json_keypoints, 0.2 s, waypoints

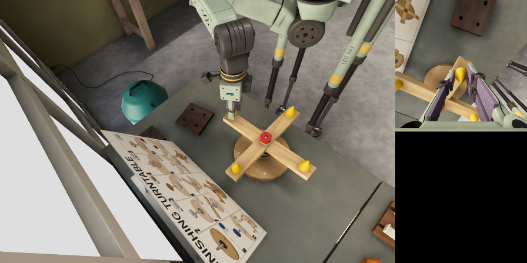R 616 23 140, 0 -1 -100, -85 -52 0, 24. Base. Camera 914 292 661, -27 -47 -84, -73 67 -14
{"arm": {"points": [616.4, 23.7, 259.8, 635.1, 34.5, 139.7, 597.4, 11.3, 139.9]}, "base": [0.0, 0.0, 0.000]}

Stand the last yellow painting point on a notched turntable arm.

{"arm": {"points": [616.4, 23.4, 248.8, 631.9, 32.5, 128.8, 600.6, 13.3, 128.9]}, "base": [-0.1, 0.0, 0.000]}
